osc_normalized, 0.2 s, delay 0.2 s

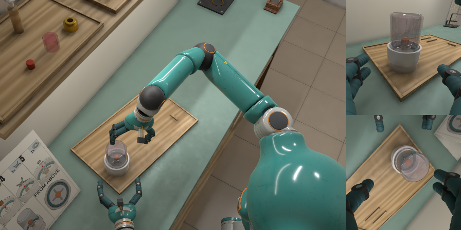R 549 -181 194, 27 4 -96, 94 21 27, 95, tips 0 -57 146, 12 56 147, -12 56 147. L 572 -75 70, 24 -96 -16, -97 -25 1, 108, tips 0 64 145, 12 -62 147, -12 -61 147. Base. Camera 460 495 1321, -3 -57 -82, -99 -7 9

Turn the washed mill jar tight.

[-0.008, 0.005, 0.002, -0.006, -0.012, 0.007, -0.52, 0.000, 0.000, 0.000, 0.000, 0.000, 0.000, 0.000, 0.000, 0.000, 0.004, 0.008, 0.001, 0.004, 0.004, 0.002, -0.72, 0.000, 0.000, 0.000, 0.000, 0.000, 0.000, 0.000, 0.000, 0.000, 0.000, 0.000, 0.000]
